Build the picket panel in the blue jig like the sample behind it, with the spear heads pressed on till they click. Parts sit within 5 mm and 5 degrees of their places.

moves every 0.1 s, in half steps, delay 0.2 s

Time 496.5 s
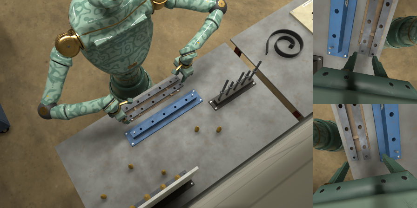C568 R436833362514599509556500417070e357785355 L515833416486599490443500582039e561769482

R496540494 L504542496
R498540498 L504540498
R498538500 L502538498
R498534500 L500536500
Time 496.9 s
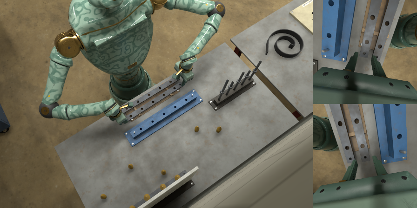C568 R435842361513599509556500417045e356789357 L516842415486599490444500583039e560773481

R500530500 L500532502
R500526502 L498526500
R500516502 L500516500
hold
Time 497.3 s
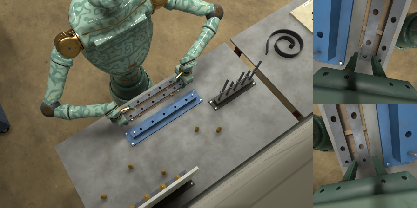C568 R435849360513599509556500417045e356792359 L516849415486599490444500583039e558777481

hold
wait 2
R498498500500500500460 L498498500500500500461
R498498500500500500460
R500498500500500500470
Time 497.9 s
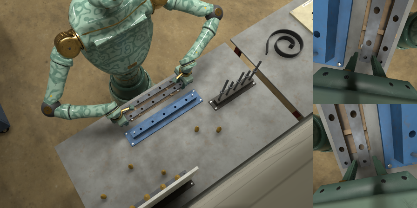C568 R435850361513599509556500417031e356793360 L516850415486599490444500583029e558777481

hold
R500496500 L500494500
R500476500 L500476500
R502452500 L500452498
R507432492 L507434492
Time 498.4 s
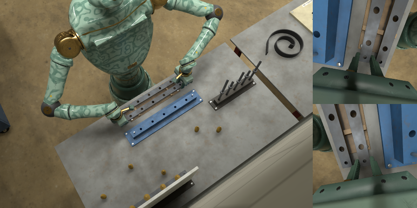C568 R435848360513599509556500417030e356792359 L516848415486599490444500583030e558777481

R517426479 L515426479
R531438458 L531438456
R544454441e547492477 L544456437
R552470433e555500480 L552470429
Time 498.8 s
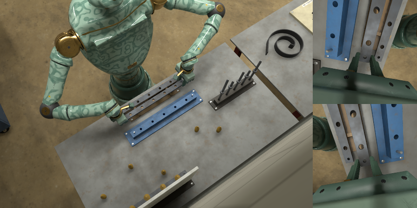C568 R438836357513599509556500417030e360786353 L519836412487599490444500583030e560770478

R550482435500500498500e555498484 L550480431
R539488447e543496487 L539488445
R526490466 L526490462498500498500
R513494485 L513494481
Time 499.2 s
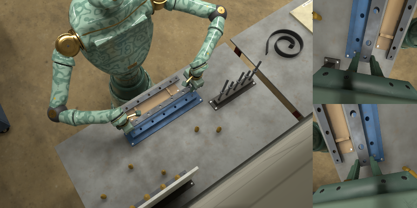C568 R448831343513599509556500417030e372786350 L529831397486599491444500583030e560768469

R504494498
hold
L498496502500500500500
hold
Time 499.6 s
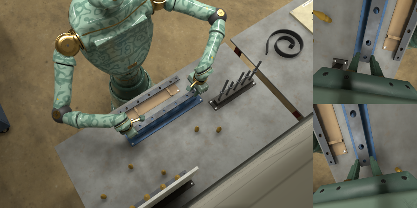C568 R451830340514599509556500417030e374785349 L532831393486599490444500583030e559768468

hold
R500496502
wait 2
R500514502 L496514500
R498532502 L496532502
R498536504 L496536502
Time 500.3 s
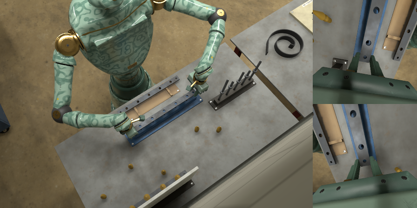C568 R451831339514599509556500417030e374786350 L532832393486599490444500583030e559769468

R498528502 L496528502
R498524502 L498524502
R500522502 L498522502
R500512502 L498512502
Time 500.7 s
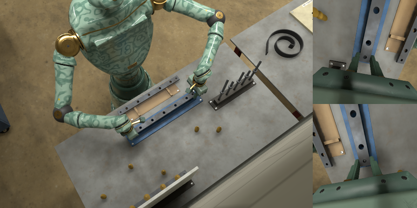C568 R451838339514599509556500417030e374790352 L532838394486599490444500583030e558773468

hold
hold
R498496502500500500500
hold
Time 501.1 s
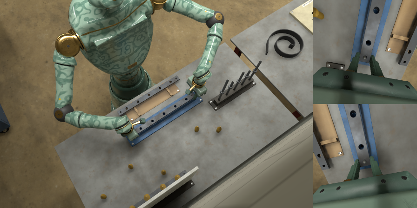C568 R450840340514599509556500417030e374790352 L532841394486599490444500583030e558774468

R500496500
R500496500
R500498500500500500514 L498500500500500500514
hold
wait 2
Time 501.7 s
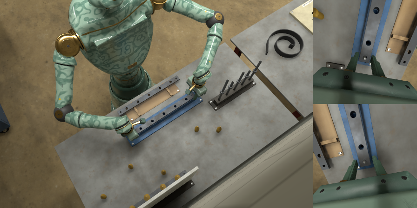C568 R451840339514599509556500417044e374790352 L531841393486599490444500583044e557774467

R498492502500500500503 L500490502
R500470502 L500466502
R496456504 L504448502498498500500
R485460513502500498500 L508452501496492500500
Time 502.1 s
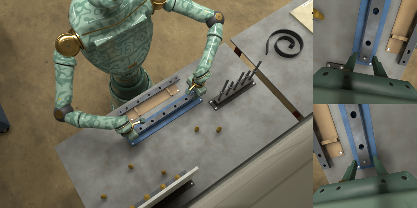C568 R451838340514599509556500417047e374789352 L531838394486599490444500583044e558772468

R470472526504500496500 L514464503492484503496
R449486543506500494500 L522472505488476503500
R434496558505500490500 L529478508484470503500
R424500567507500490500 L531480508482468505500
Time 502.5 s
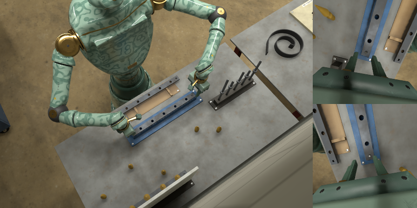C568 R442831347518598511556500417047e365785352 L536829394487597481433505574040e560768473

R420500569509500489500 L533480508482468505500
R424500567509500489500 L533484508482466505500
R432502560507500490500 L533486508482466503500
R447500545505500492500 L533488508482466503500
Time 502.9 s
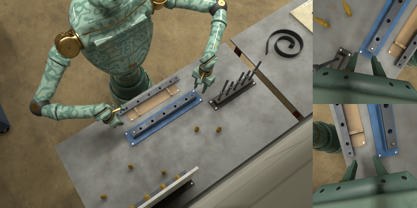C568 R426832361525595516555499417047e343780359 L543825396490593465416511553040e562767484

R466500528504500496500 L535490508482466505500
R485500513 L535492508482466505500
L537494508482466503500
L537494508482466505500
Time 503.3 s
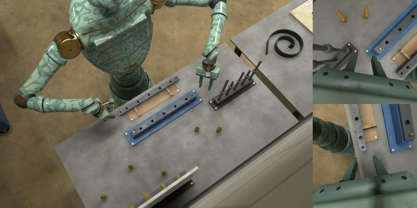C568 R420832366528594518555499417047e333773364 L549824398497588453406514532040e561766494

L535496510482466505500
L535498510482466503500
L535500510482466503500
L535504510482466505500
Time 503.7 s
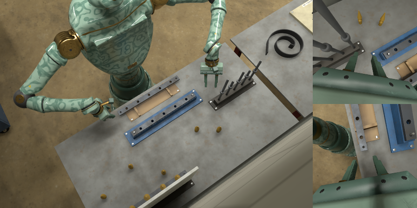C568 R420832366528594518555500417047e333773364 L557823400508581442401513505040e560765502

L535506510482466505500
L537506512482466503500
L537508512482466503500
L537510512482466503500
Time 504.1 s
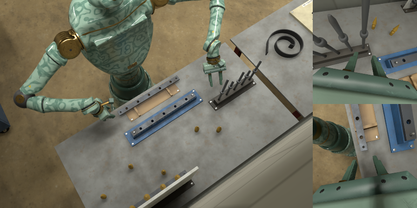C568 R420832366528594518555500417047e333773364 L565824402521573436403509478040e559765507

L537512508482468503500
L536512500486472503500
L535510484490480503500
L535510460494488502500
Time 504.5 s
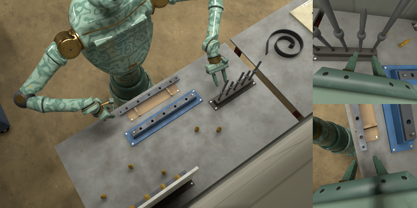C568 R420832366528594518555500417047e333773364 L572826403535566433410502456040e558768508

L535506448e505522452
L529502450e505516454
L520500463e504512466
L509500483e501506482
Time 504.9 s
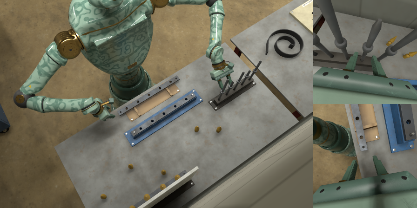C568 R420832366528594518555500417047e333773364 L580828393538565434413500451040e558772499

hold
hold
hold
hold
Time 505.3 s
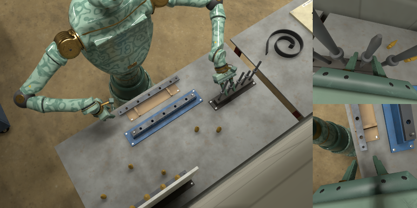C568 R420832366528594518555500417047e333773364 L581828391538565434413500451040e558773497

L500496502498498500500
L500494506498498498460
hold
L500496502
L500498500
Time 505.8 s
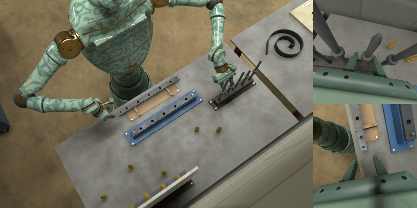C568 R420832366528594518555500417047e333773364 L581828392539564433413500450011e558773498

L500494500
L500472500
L500444500
L500424500
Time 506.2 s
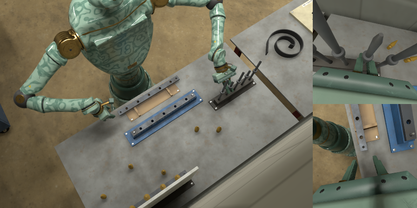C568 R420832366528594518555500417047e333773364 L581826392539564433413500450011e559772498

L494416502
L483420513
L465430520498502500500
L439440512498506500500
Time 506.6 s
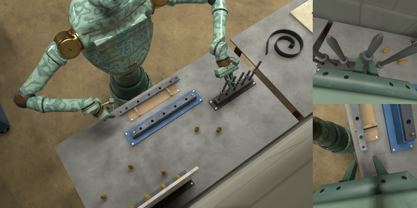C568 R420832366528594518555500417047e333773364 L580809393539564434413500450011e560765501

L418444497500510500500
L407448480500512500500
L402450464500514500500e509506451
L403454456500516500500e510506437
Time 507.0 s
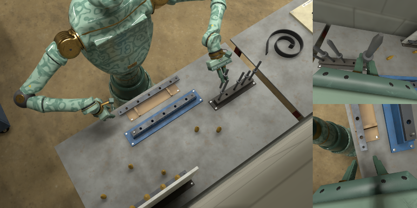C568 R420832366528594518555500417047e333773364 L564797393534564431410500456011e560763501

L403456454500516500500
L403456450500516500500
L404458448500516502500
L404462446498516502500
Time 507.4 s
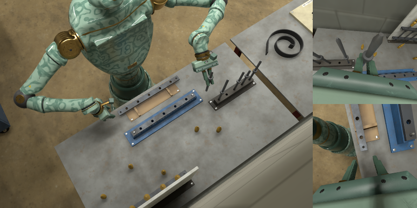C568 R420832366528594518555500417047e333773364 L543787383526564428406501466011e562765485

L402470448498514500500
L400478448500516500500
L398488448500516500500
L399500450498516500500
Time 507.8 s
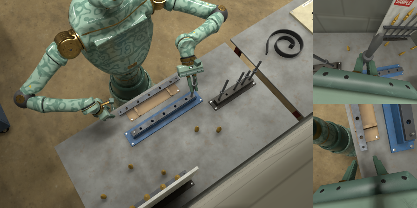C568 R420832366528594518555500417047e333773364 L522781371518564425403500477011e559766463

L397510451498516500500
L399518452500516500500
L399528454500516500500
L403538458500516500500e448524441
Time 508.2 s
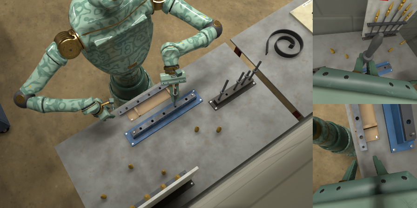C568 R420832366528594518555500417047e333773364 L500783359509564424401501489011e550768444

L405544462498516502500e447526449
L407550464498514502500
L412554466500514500500
L414558465500514500500
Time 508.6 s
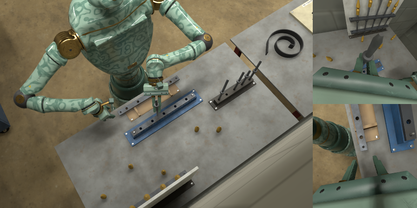C568 R420832366528594518555500417047e333773364 L480793350500564423400500500011e537774432

L420558469498512500500
L436550478498510500500
L457536487500508500500
L482518495
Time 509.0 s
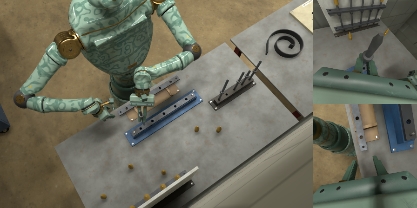C568 R420832366528594518555500417047e333773364 L463805342494564423400501509011e525781425

hold
hold
hold
L500498500
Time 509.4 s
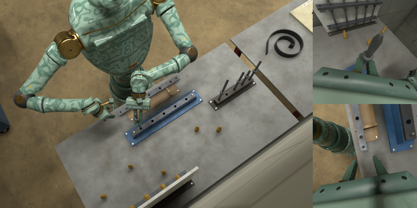C568 R420832366528594518555500417047e333773364 L461807342493564423401501510011e523782425

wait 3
L500514504
L498530504500500502500e501512508
L498534504e501512508
L500530504
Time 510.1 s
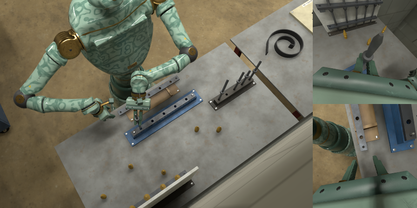C568 R420832366528594518555500417047e333773364 L460810342492564424401501510011e523784425

L500530504
L500528502
L500534500
L500540502
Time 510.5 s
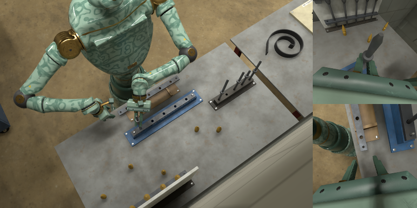C568 R420832366528594518555500417047e333773364 L460817342492564424401500510011e522787427

L500538502
L500532502
L500518502
hold
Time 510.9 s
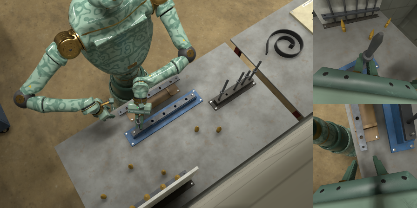C568 R420832366528594518555500417047e333773364 L460825342492564424401500510011e521791429

hold
hold
L498500502500500500523
hold
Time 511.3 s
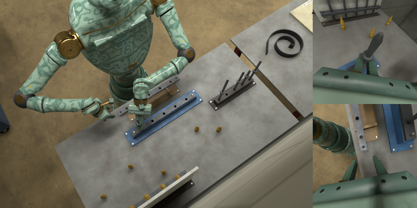C568 R420832366528594518555500417047e333773364 L460827342492564424401500510011e521791429

hold
L500498500
L503496514e510498503
L507492540e521502517
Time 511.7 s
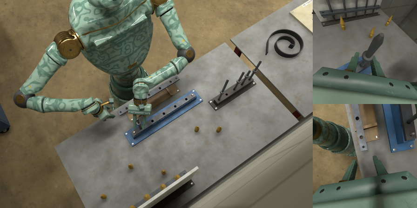C568 R420832366528594518555500417047e333773364 L460827342492564424401500510034e521791429

L510480556e530504524
L514458557500498500500e531498522
L530444554500496500500e540490524
L553440549500492500500e550482529
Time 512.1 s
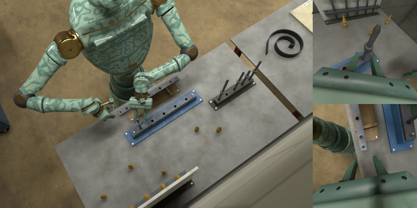C568 R420832366528594518555500417047e333773364 L462822353492564423400500510034e527791434

L577450551500488500500e557484542
L594470554500482500500e560490556
L600492554500480500500e558494568
L604508551500478498500e555494579
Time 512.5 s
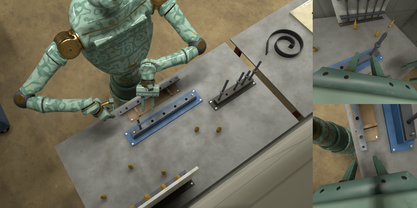C568 R420832366528594518555500417047e333773364 L477812364499564423400500501034e539788443

L603518549500478498500e550494585
L603524549502478500500e544492587
L605528549502476500500e540490590
L605530547500476500500e534484588
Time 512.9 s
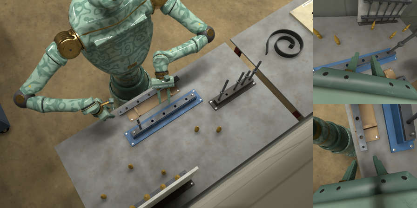C568 R420832366528594518555500417047e333773364 L502816377513564424401500483034e550787461

L603528547500478500500e530480586
L605526547500478498500e525474583
L605524547500476498500e519470577
L605520545500476500500
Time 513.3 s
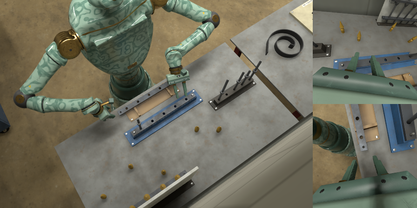C568 R420832366528594518555500417047e333773364 L522822386524564427405500469034e556782480

L607516545500476500506
L607514547500476500500
L607512545502476500500
L607508543502476500500
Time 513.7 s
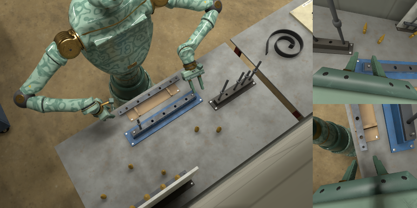C568 R420832366528594518555500417047e333773364 L545825396536564432412500453040e558775495

L609504543500474500500
L609502543500474498500e502468532
L606500535500476498500e503472520
L602498524500478500500
